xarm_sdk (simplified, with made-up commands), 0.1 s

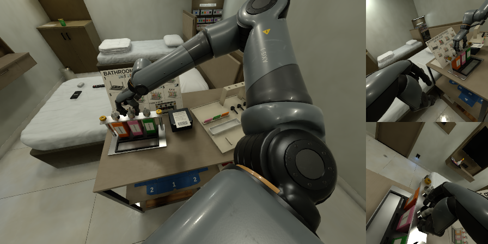R 592 -110 167, 1 0 -100, 67 74 0, 39, tips 17 19 123, 26 74 125, 6 74 125, -13 40 67. L 616 356 304, -16 -30 -94, -68 72 -12, 12, tips 17 -26 124, 25 -67 125, 6 -44 75, -13 -40 66. Base. Head -38 48. Camera 112 -47 564, 53 -41 -74, -61 -79 0
right.set_servo_cartesian([592.2, -109.9, 167.0, 179.8, 0.3, 137.8])
right.set_gripper_position(345)
right.move_thumb(17.2, 18.8, 123.4)
right.move_index(26.0, 74.2, 124.8)
right.move_middle(5.6, 74.4, 124.7)
right.move_ring(-13.1, 40.0, 66.6)
left.set_servo_cartesian([616.3, 356.3, 303.6, -172.9, -18.9, -139.0])
left.set_gripper_position(109)
left.move_thumb(16.6, -26.4, 123.6)
left.move_index(25.3, -66.5, 125.2)
left.move_middle(5.6, -43.9, 74.7)
left.move_ring(-13.1, -40.0, 66.3)
base.move(0.0, 0.0, 0.0)
head.move(-38.0, 48.0)

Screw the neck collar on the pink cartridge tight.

right.set_servo_cartesian([592.4, -111.3, 166.3, 180.3, 0.3, 152.0])
right.set_gripper_position(347)
right.move_thumb(17.3, 18.7, 123.4)
right.move_index(26.1, 74.3, 124.3)
right.move_middle(5.6, 74.3, 124.8)
right.move_ring(-13.2, 40.0, 66.8)
left.set_servo_cartesian([616.6, 355.7, 303.9, -172.9, -18.8, -138.9])
left.move_thumb(17.4, -26.3, 123.6)
left.move_index(25.6, -65.7, 125.2)
left.move_middle(5.6, -43.4, 74.9)
left.move_ring(-13.2, -40.0, 66.1)
base.move(-0.1, 0.0, 0.0)
